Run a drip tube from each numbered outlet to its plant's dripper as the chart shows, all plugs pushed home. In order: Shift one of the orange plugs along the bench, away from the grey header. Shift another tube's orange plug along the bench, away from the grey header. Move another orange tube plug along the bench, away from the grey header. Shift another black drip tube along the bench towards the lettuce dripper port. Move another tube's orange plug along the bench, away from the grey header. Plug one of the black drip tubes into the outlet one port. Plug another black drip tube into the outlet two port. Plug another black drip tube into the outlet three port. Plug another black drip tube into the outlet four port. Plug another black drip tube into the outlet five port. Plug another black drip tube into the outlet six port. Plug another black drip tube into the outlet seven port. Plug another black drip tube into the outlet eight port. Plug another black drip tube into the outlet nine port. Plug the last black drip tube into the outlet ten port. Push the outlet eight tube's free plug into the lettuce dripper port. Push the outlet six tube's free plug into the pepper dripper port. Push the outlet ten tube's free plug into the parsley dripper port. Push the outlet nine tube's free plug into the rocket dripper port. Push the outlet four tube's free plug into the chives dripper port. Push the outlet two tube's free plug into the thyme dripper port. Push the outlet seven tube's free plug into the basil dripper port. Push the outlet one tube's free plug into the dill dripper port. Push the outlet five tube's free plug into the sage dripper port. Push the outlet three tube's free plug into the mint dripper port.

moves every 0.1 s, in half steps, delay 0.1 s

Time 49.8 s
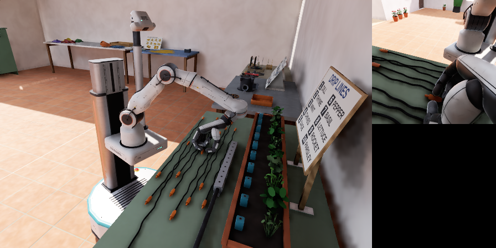C525 R527653498483586452405500533003t524548655i526582652m509562605r486557594l470555585e478564546

Ri497508508
Rt500505500i499503506
Rt500506500i499500504
Rt500506500i499499503
Rt500504500i499500504
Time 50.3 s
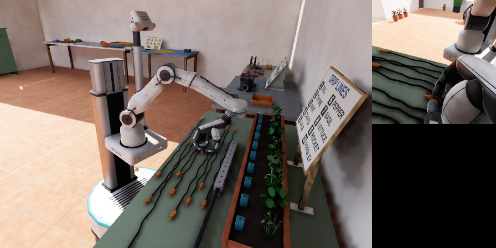C525 R527653498483586452405500532000t524551655i527579653m509562605r486557594l470555585e478564546

Rt500504500i500500504
Rt500504500i500501505m499500500
Rt500505500i499501505
Rt500500499m500501500
Ri499501504m501500500
